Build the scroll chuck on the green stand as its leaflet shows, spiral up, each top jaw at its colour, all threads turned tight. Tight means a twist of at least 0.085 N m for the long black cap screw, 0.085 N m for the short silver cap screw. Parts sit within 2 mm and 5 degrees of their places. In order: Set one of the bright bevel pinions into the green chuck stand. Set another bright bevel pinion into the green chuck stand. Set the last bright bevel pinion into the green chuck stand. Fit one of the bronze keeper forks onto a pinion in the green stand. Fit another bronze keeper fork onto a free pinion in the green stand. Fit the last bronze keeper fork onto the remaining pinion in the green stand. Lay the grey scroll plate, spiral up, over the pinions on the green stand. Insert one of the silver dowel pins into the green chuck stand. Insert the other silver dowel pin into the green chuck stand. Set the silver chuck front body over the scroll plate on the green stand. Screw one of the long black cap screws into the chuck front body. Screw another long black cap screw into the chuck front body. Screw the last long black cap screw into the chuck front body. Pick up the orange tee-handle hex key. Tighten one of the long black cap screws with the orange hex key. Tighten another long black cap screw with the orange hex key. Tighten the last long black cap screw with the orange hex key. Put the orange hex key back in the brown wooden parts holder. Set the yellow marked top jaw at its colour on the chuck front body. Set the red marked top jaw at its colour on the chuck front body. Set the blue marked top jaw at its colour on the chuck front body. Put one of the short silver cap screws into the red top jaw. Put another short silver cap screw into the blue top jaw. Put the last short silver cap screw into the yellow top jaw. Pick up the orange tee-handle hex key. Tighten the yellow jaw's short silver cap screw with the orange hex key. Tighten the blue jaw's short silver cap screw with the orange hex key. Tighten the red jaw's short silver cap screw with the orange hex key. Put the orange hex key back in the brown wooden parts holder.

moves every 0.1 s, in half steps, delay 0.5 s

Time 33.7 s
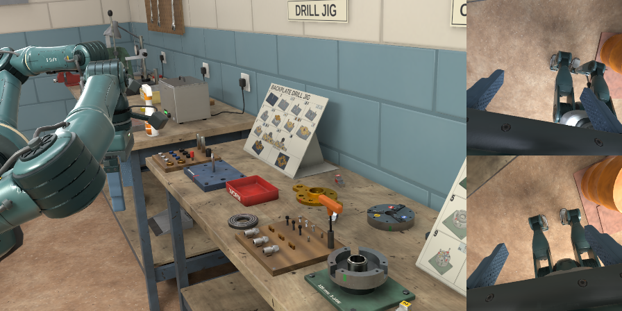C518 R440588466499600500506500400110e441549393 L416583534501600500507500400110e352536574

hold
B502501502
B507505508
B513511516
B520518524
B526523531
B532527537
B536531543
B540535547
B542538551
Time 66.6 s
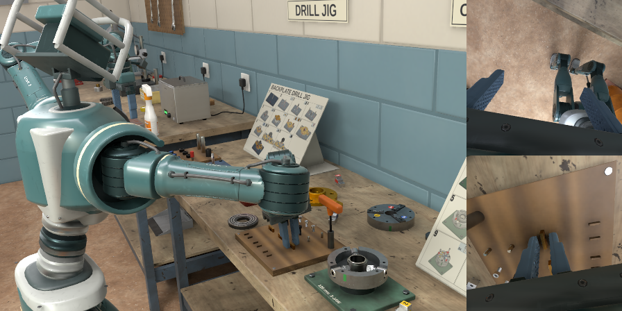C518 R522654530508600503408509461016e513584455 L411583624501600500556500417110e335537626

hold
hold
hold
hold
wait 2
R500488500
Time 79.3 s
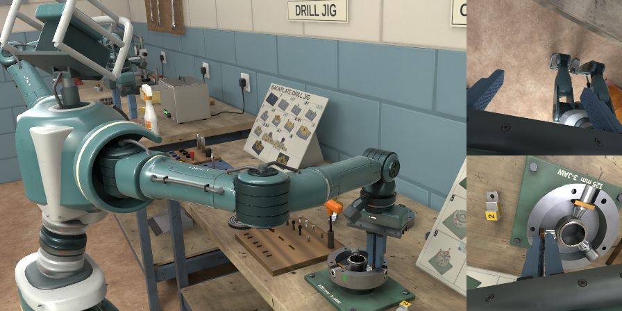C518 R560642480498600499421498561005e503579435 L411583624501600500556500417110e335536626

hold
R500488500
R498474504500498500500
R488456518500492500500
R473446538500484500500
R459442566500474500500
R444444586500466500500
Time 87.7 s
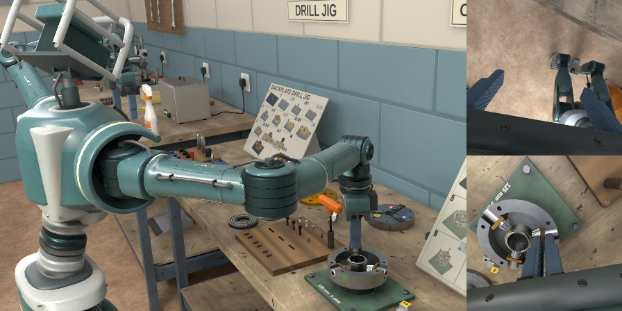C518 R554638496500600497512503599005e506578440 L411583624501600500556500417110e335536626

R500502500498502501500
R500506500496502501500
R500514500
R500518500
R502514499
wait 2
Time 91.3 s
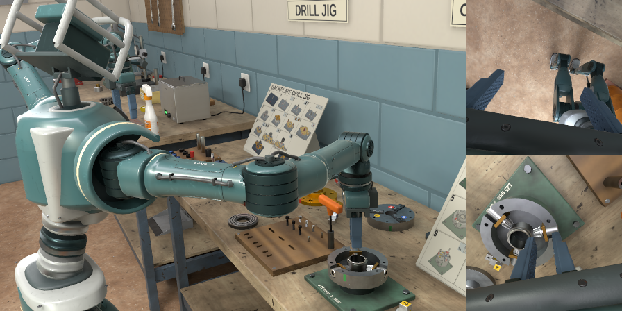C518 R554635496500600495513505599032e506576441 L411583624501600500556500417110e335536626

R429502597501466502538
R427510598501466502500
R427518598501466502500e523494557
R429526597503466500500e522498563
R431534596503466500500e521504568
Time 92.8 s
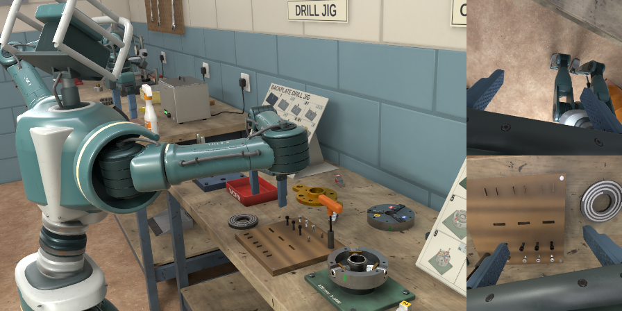C518 R508634558501600499441501581106e517575485 L411583624501600500556500417110e335536626

R485550523503492500500
R495540506
R498526501
R500512500500500500500
hold
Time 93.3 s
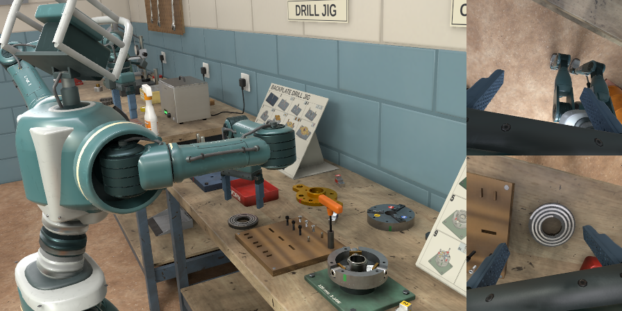C518 R493646577500600499423501564106e512581506 L411583624501600500556500417110e335536626

hold
hold
hold
R503508500
R504516502
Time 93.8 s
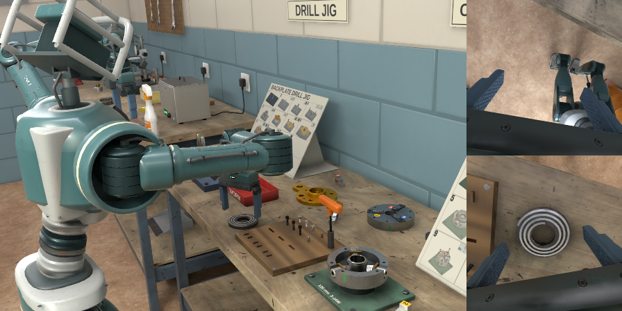C518 R492652578500600500423500563106e512584507 L411583624501600500556500417110e335536626

R504528502
R504532502
R503528500
R500518500
R500508500
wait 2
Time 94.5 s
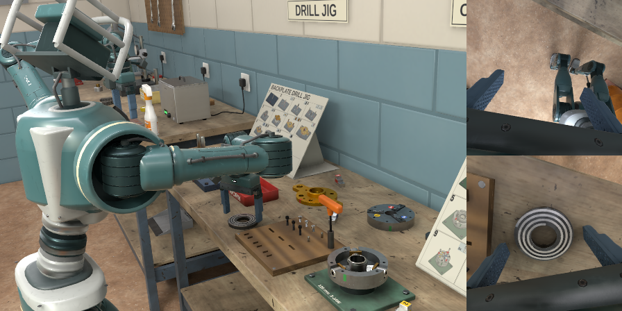C518 R493657578500600500423500563106e512587507 L411583624501600500556500417110e335536626

R500500500500500500460
R500500500500500500460
R500500500500500500460
R500500500500500500460
R500500500500500500490
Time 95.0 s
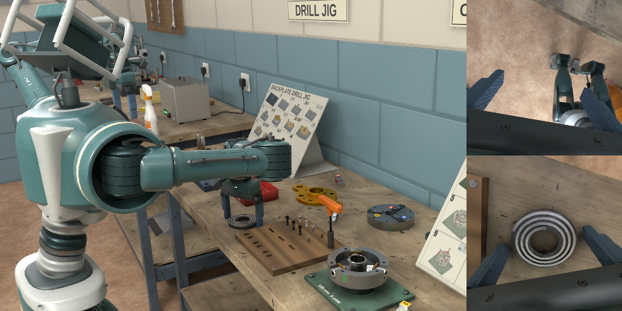C518 R493659579500600500423500563106e511588507 L411583624501600500556500417110e335536626

R500500500500500500490
R500500500500500500490
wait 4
R500488500
R500472500
R500442500
R503416493500498500500
R519406467500486500500
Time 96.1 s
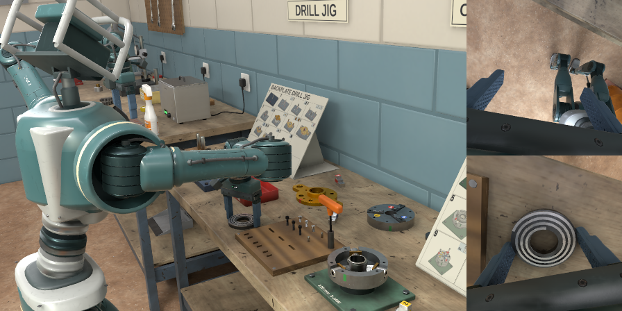C518 R493659579500600500423500563088e511588507 L411583624501600500556500417110e335536626

R538412439500474500500e520446432
R553426416500464500500
R561438406500458500500
R563446399500456500500
R563448399500456500500
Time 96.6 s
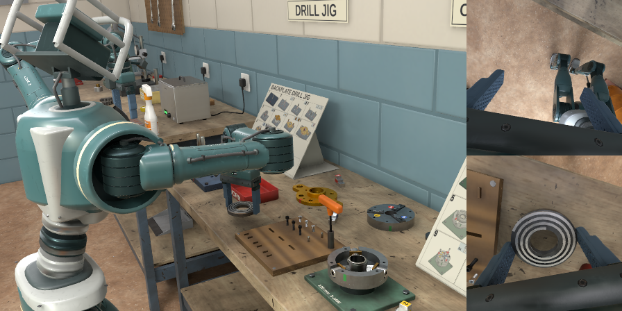C518 R495644576500600500420500560088e513581504 L411583624501600500556500417110e335536626

R563448399499454498500
R563448399497454500500
R565456398497454500500
R568468395500454500500
R570482392500452500500
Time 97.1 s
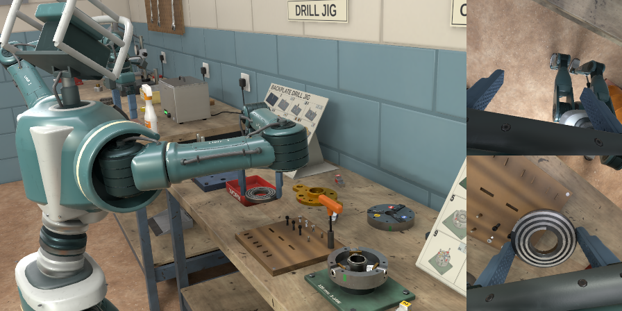C518 R510628552500600501404499528088e517573477 L411583624501600500556500417110e335536626

R570490392500452500500
R570498392499452498500
R569502393499452498500e465506434
R567518394498452501500e467508443
R564534401498454501500e470510455
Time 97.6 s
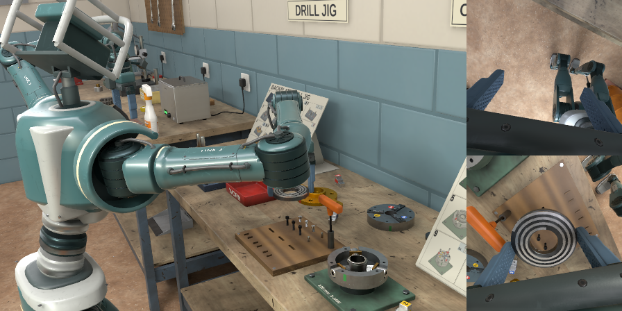C518 R527619525500600501401500487088e512572452 L411583624501600500556500417110e335536626

R557552411497460500500
R548558427499466498500
R531560451500476500500
R518556473500486500500
R507542490
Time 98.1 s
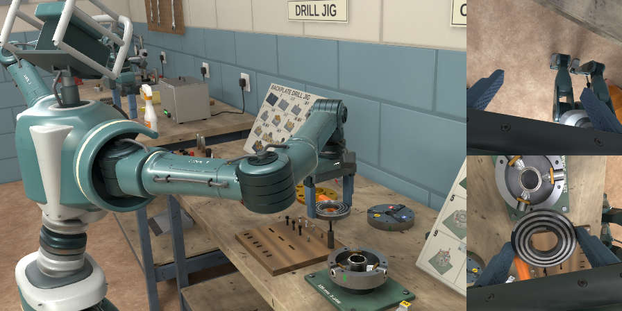C518 R545623497499600500415499447088e503575436 L411583624501600500556500417110e335536626

R503526498
R498510501
hold
hold
hold
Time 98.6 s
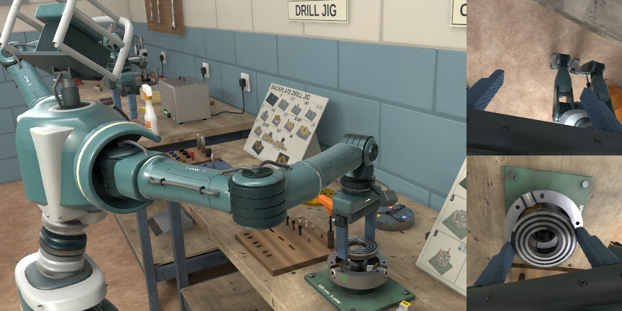C518 R552638486499600500427499432088e501578432 L411583624501600500556500417110e335536626

hold
R501500502
R501506502500498500500
R500510503
R498512501
hold
R500504500
hold
